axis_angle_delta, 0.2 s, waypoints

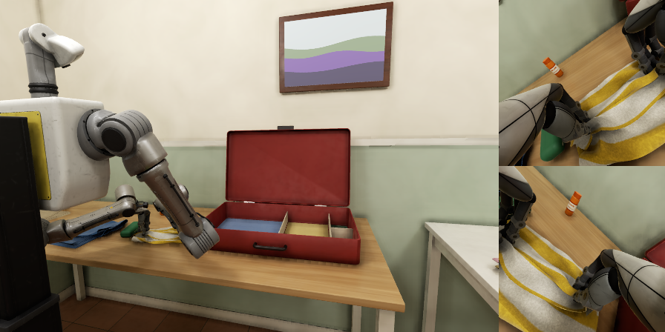R 564 -87 32, 0 1 -100, 95 31 0, 0, tips 17 40 134, 26 53 135, 6 54 137, -11 52 131. L 510 86 31, 0 0 -100, -98 -21 0, 0, tips 17 -42 135, 27 -56 136, 7 -57 136, -11 -52 131. Base. Camera -506 -756 509, 95 29 -14, 29 -96 -2

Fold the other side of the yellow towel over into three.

right position: 0.0 0.0 -0.8; thumb: 0.5 3.9 -2.0; index: -0.6 -1.9 -1.0; middle: -0.1 -1.5 -0.8; ring: 0.0 0.0 -0.1
left position: 0.0 0.0 -0.7; thumb: 0.6 -3.9 -2.1; index: -0.8 2.4 -1.2; middle: -0.1 1.4 -0.7; ring: 0.0 0.1 0.0
base: 0.0 0.0 0.0
